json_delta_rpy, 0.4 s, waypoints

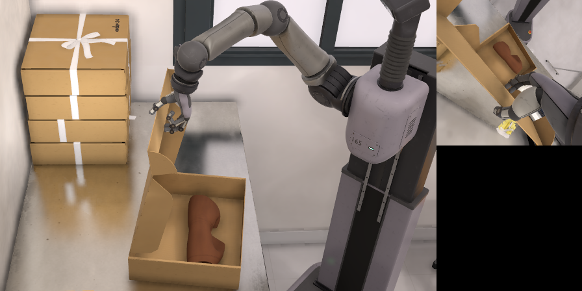R 542 -361 433, 50 -59 -64, -37 52 -77, 43, tips 13 12 104, 20 68 105, 5 69 105, -8 34 55. Camera 1465 542 1409, -61 -48 -63, -65 76 5

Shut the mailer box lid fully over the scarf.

{"arm": {"position": {"x": -56.5, "y": 76.9, "z": -34.9}, "rotation": {"roll": -14.7, "pitch": -7.9, "yaw": -3.1}, "grip": 0.34, "thumb": {"thumb_x": 1.1, "thumb_y": 12.8, "thumb_z": -2.0}, "index": {"index_x": 0.0, "index_y": -7.2, "index_z": -1.0}, "middle": {"middle_x": 0.5, "middle_y": -6.4, "middle_z": -1.0}, "ring": {"ring_x": 0.0, "ring_y": 0.0, "ring_z": -3.2}}}
